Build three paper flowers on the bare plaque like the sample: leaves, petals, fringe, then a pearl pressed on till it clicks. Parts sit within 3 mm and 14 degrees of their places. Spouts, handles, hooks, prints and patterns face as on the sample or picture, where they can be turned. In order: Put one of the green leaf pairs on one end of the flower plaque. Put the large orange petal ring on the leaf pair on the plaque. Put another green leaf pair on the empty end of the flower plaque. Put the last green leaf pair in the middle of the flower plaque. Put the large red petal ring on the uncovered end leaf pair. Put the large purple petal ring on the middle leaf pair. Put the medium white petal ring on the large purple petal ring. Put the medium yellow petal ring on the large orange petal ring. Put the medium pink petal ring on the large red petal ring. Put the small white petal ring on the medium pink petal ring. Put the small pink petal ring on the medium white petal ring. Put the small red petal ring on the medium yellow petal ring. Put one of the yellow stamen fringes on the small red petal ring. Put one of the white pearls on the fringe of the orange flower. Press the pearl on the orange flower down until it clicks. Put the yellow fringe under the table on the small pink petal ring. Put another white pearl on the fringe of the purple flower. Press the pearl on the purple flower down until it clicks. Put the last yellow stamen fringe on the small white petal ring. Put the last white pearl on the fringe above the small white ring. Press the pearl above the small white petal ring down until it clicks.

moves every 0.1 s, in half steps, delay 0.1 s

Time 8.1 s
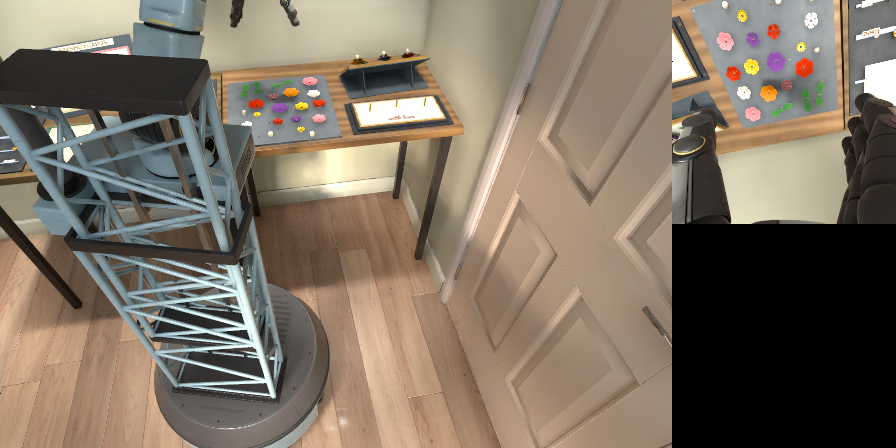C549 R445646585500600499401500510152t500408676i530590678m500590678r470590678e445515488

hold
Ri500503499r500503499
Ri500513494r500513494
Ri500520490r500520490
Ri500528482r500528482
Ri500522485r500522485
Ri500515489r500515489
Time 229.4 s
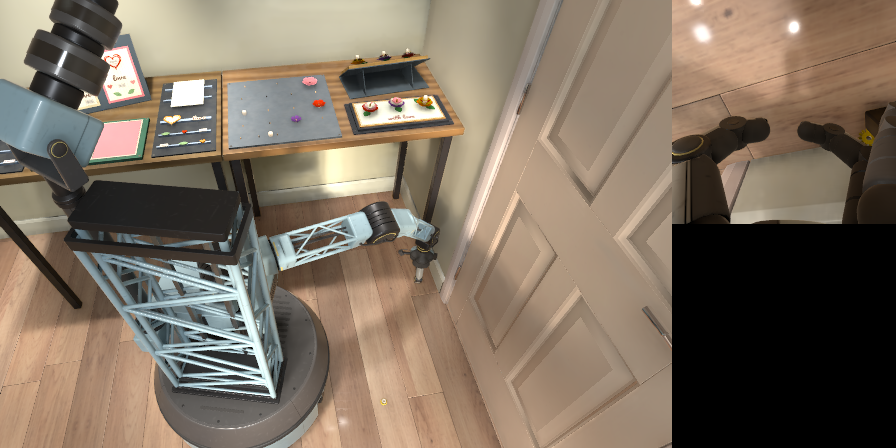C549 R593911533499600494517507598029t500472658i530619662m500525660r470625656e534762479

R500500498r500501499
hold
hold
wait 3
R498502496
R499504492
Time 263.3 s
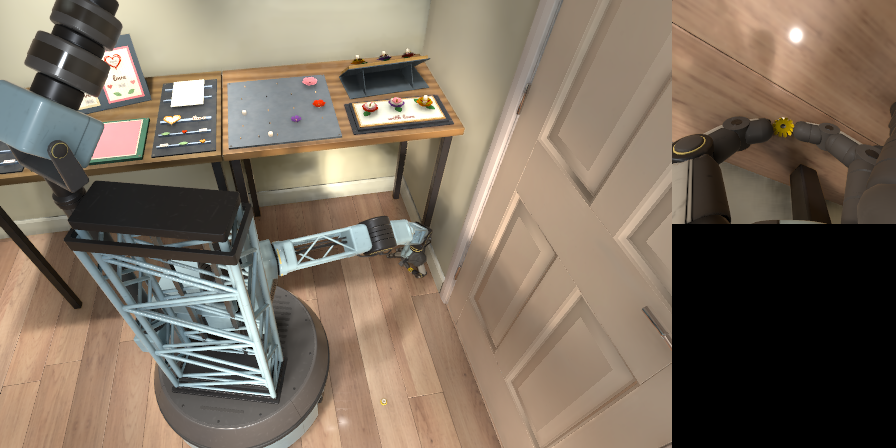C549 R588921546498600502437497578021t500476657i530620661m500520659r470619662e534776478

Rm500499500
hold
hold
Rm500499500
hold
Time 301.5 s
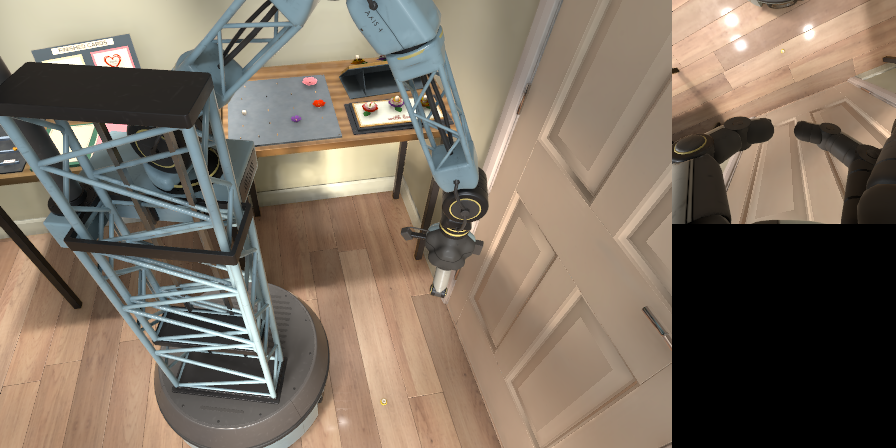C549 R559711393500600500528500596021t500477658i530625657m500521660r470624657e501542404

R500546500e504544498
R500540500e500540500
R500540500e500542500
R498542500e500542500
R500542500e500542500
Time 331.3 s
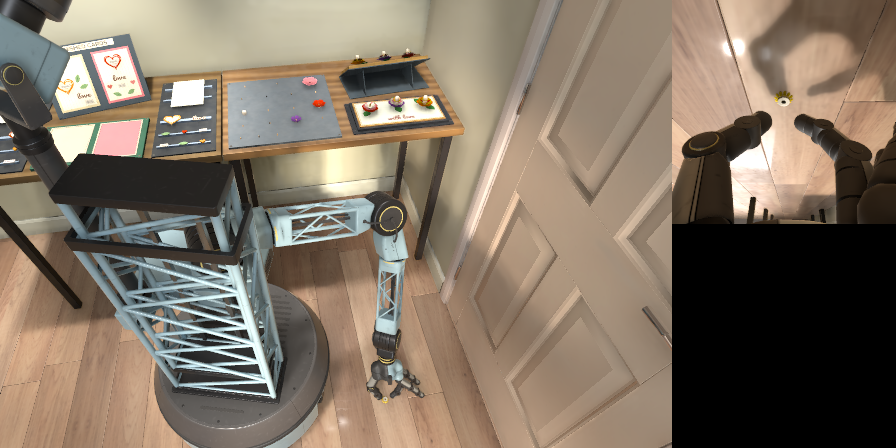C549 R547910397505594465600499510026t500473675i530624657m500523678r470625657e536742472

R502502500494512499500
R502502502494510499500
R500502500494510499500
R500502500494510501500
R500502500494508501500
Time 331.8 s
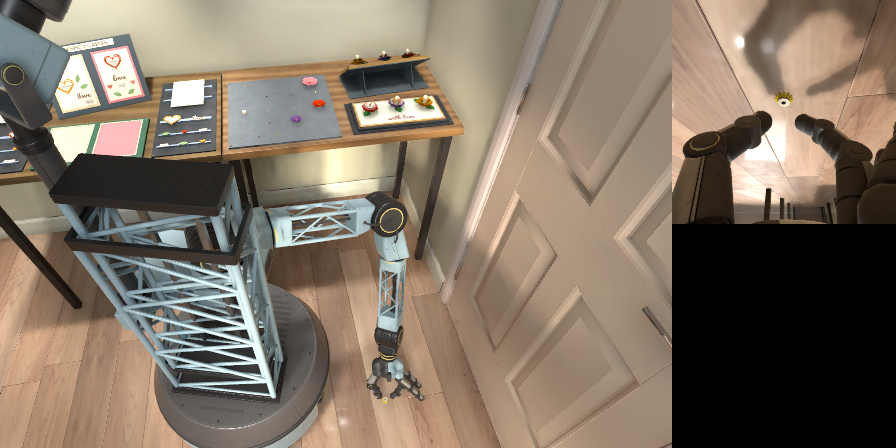C549 R547911398501591458600498498026t500474676i530624657m500523678r470625657e536742471

R502502502496508500500
R500502502496506500500
R502500500496506500500
R500500500496504500500
R500500500498504500500
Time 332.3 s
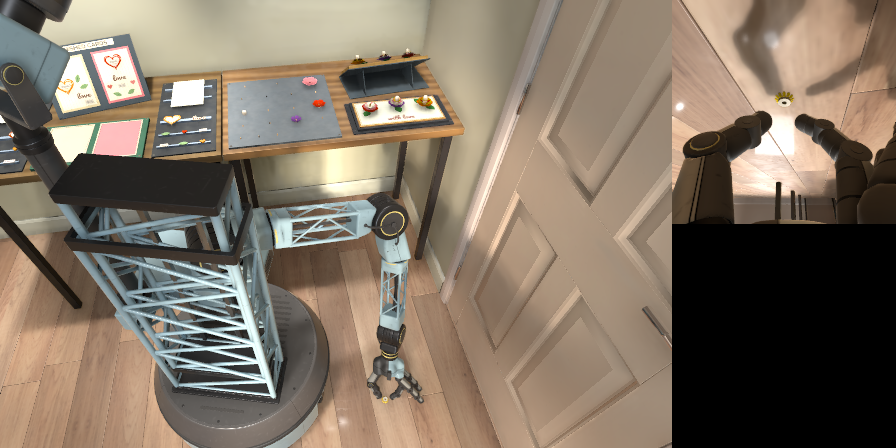C549 R548911398497589454600498491026t500474676i530624657m500523678r470625657e537742469

hold
hold
hold
R502510498
R502518498
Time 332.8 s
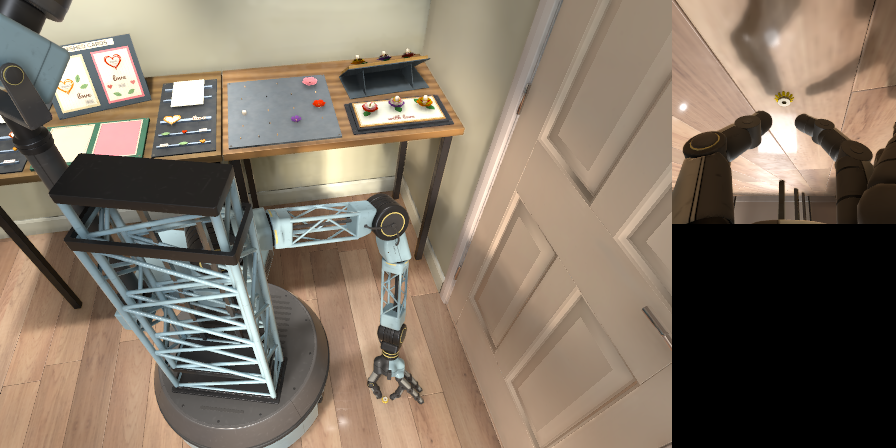C549 R548911398497589454599498489026t500474676i530624657m500523678r470625657e537742468

R500520498
R500516498498500500500
R500514500
R500510500
hold
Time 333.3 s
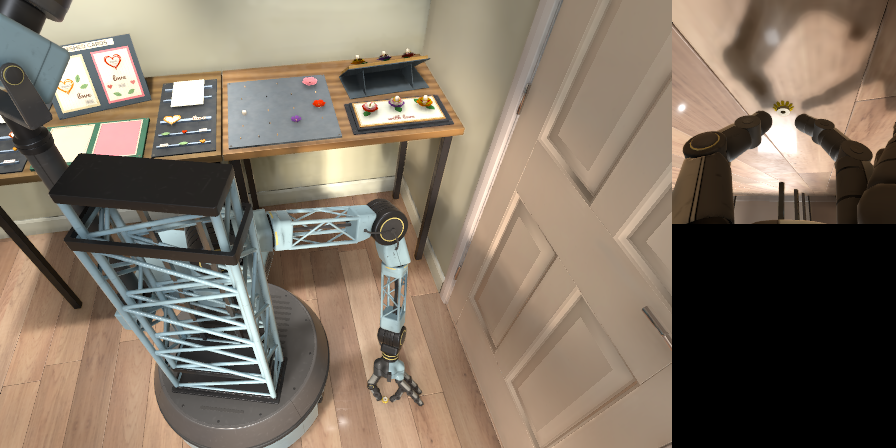C549 R548916397496588453599498489026t500474676i530624657m500523678r470625657e537746467

hold
hold
R500502500
R500504502
R498506502
R500500500
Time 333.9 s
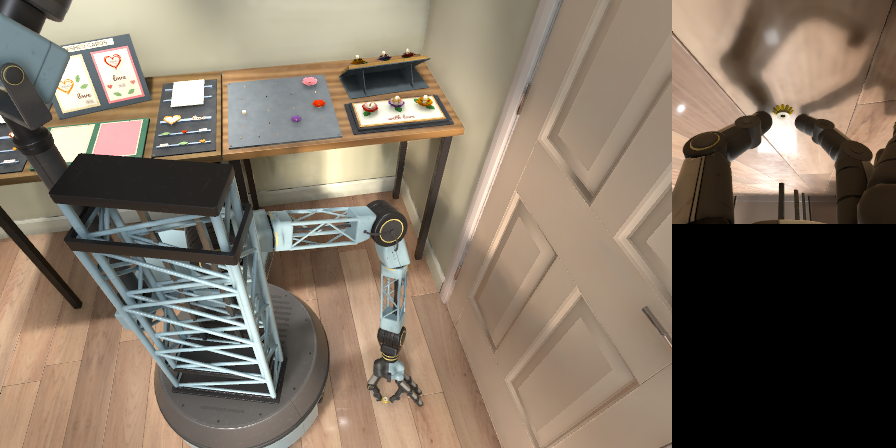C549 R548917397497588453599498489026t500474676i530624657m500523678r470625657e537747467

hold
hold
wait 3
R500500500502500500500
R498498500508500501500
R498496500516500500500
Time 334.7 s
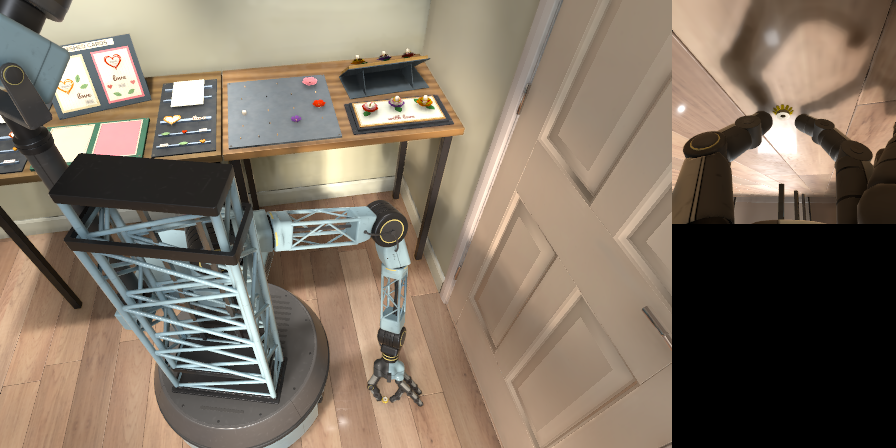C549 R548917397496589454599499489026t500474676i530624657m500523678r470625657e537747466

R500496498524500499500
R499496494530500497500
R499498492532500498500
R501498494532500498500
R500500496520502498500
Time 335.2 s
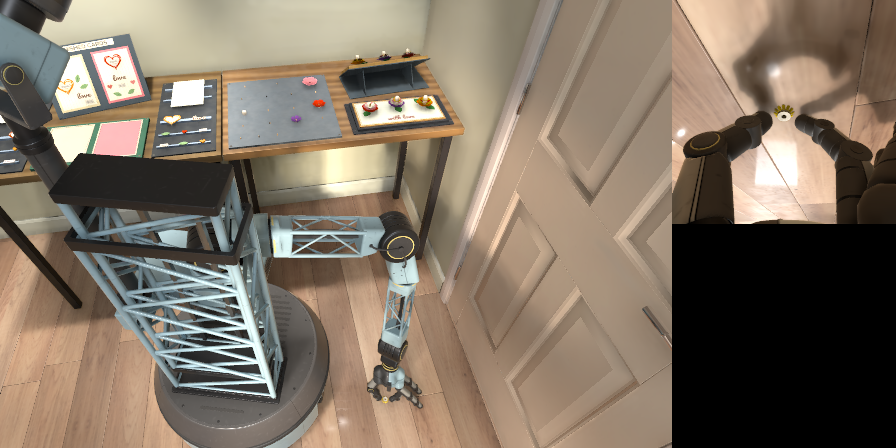C549 R548916397498596474599499489026t500474676i530624657m500523678r470625657e543738446

hold
R500500502
hold
hold
hold
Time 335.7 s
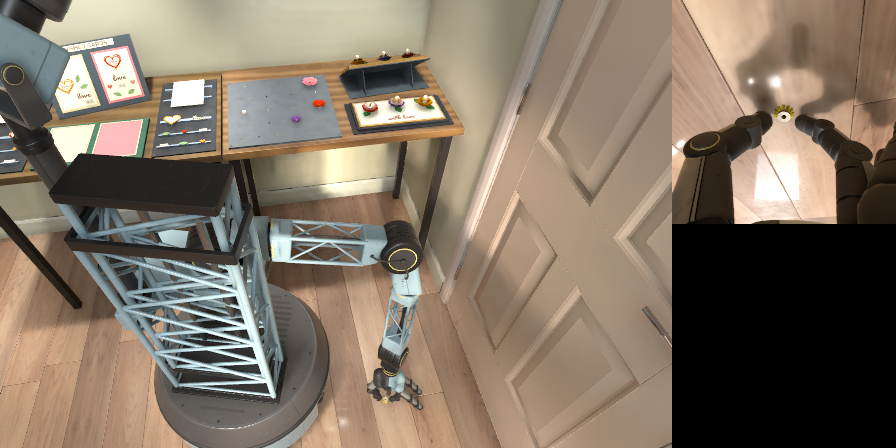C549 R548916397498598482599500488026t500474676i530624657m500523678r470625657e544735434

hold
R500502498
R500504498
hold
R500502500
hold
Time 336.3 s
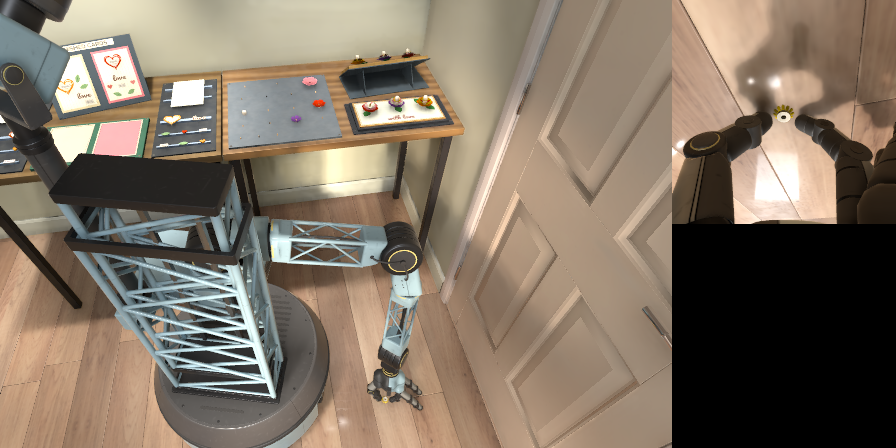C549 R548917397498598482599500488026t500474676i530624657m500523678r470625657e544736434

R500500500
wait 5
Rt500501500
Rt500504500m500496500
Rt500505500
Rt500505500m500496500
R502500500t500505500m500496500
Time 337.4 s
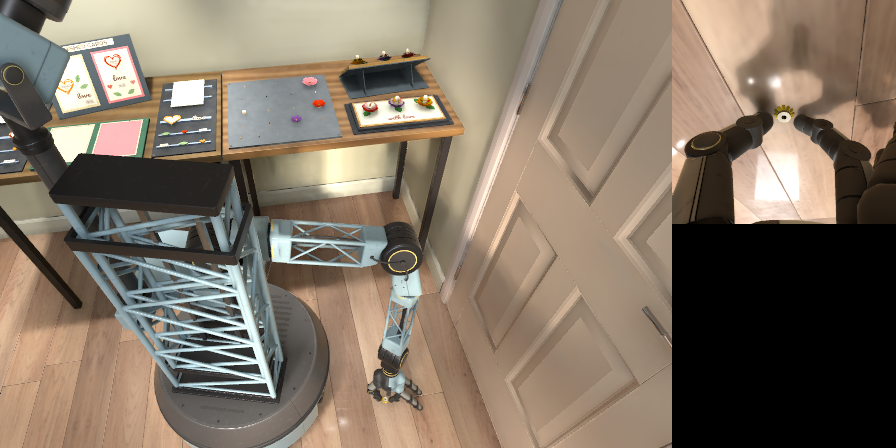C549 R548917397498598482599500488022t500476676i530624657m500521678r470625657e544736434

Rt500505500m500496500
Rt500501500m500499500
R500500500t500502499i500497502m500498499r500497503
Rt500502499i500495504m500498499r500495505
Ri500494505
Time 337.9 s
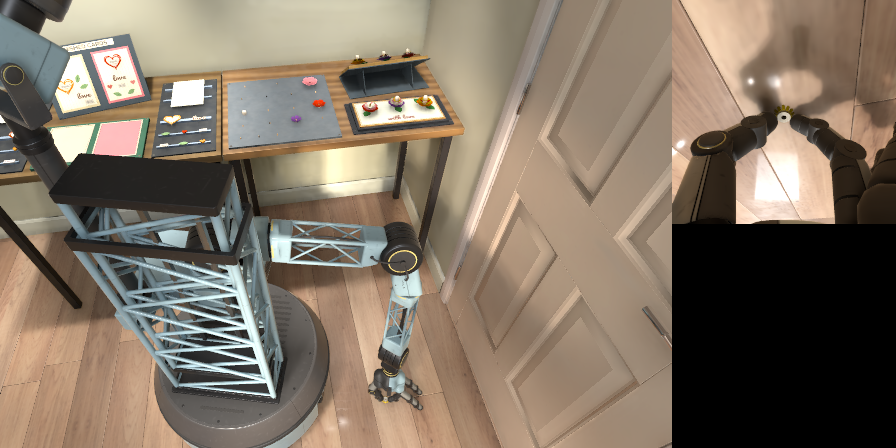C549 R548917397498598482599500488013t500480676i530624658m500517678r470624657e544736433

Rm500498500r500497502
Rt500501500i500505496m500500501r500504496
Ri500505496r500504496
Ri500501499m500499500r500501500
Rt500501500i500496503r500496504
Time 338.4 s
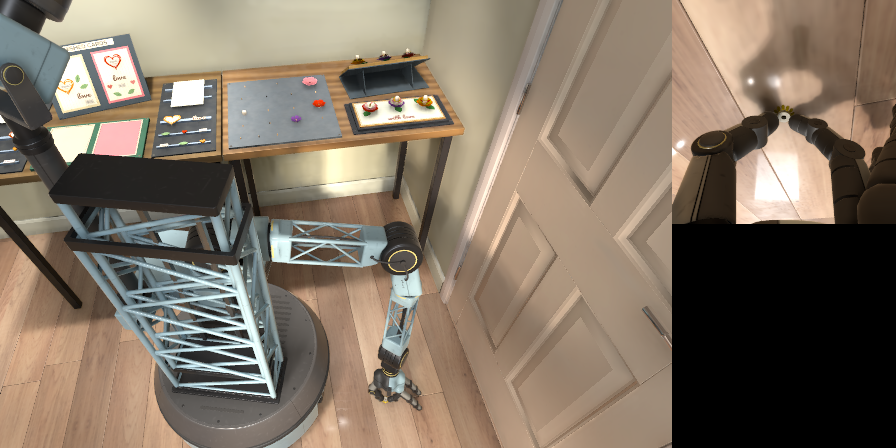C549 R548917397498598482599500488011t500482675i530621660m500516678r470622659e544736434

Ri500495505m500498499r500494505
Ri500496504r500496503
Rt500501500i500496503r500499500
Ri500499501r500498501
Ri500501499
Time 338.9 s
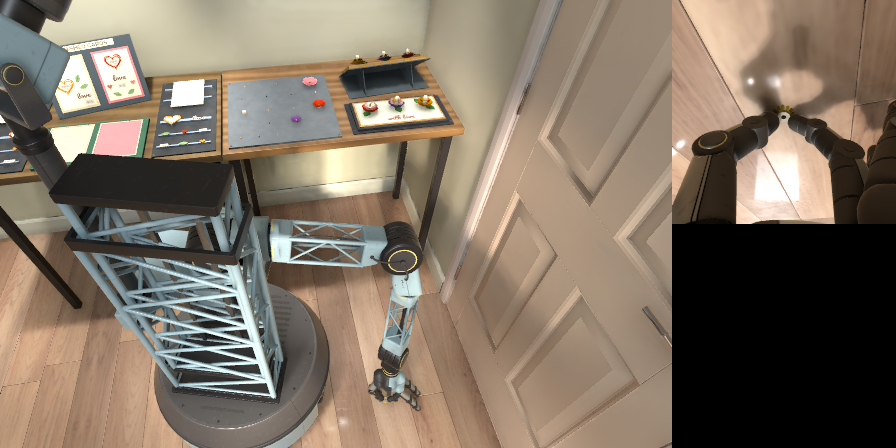C549 R548917397498598482599500488009t500482675i530617663m500515677r470618663e544736434

Ri500499500r500498502
Ri500501499
hold
hold
hold
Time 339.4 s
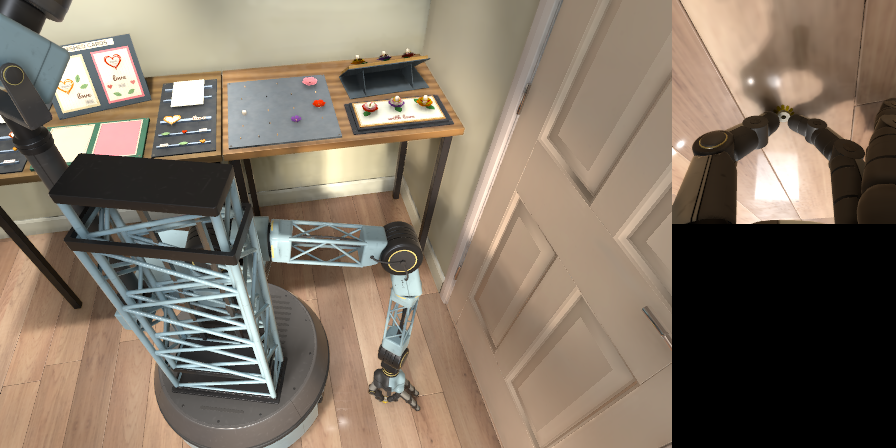C549 R548917397498598482599500488009t500483675i530615666m500515677r470616664e544736434

R500498500
R500496500
hold
R500496500t500501500
R500496500t500500501i500509492m500501501r500509492
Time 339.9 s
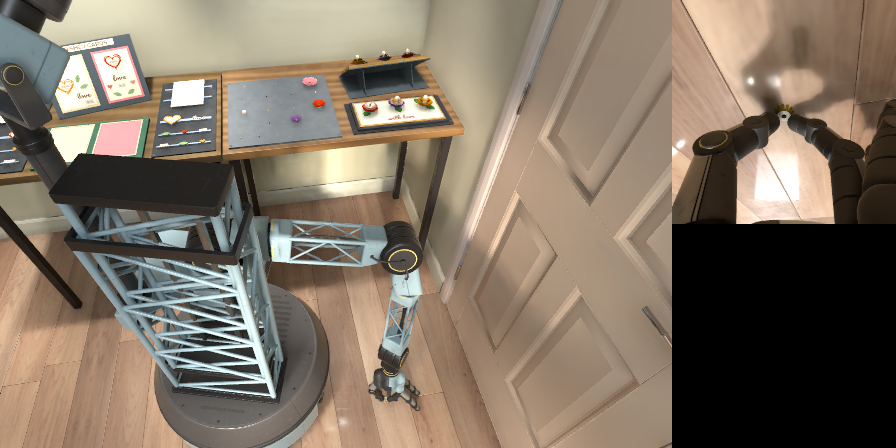C549 R548916397498598482599500488008t500483675i530616664m500514677r470616664e544735434

R500494500t500501500i500508493m500499500r500507494
Ri500505496r500503498
Rt500499500i500505496m500500501r500504497
Ri500505496m500501501
R500496500504504498500t500499500
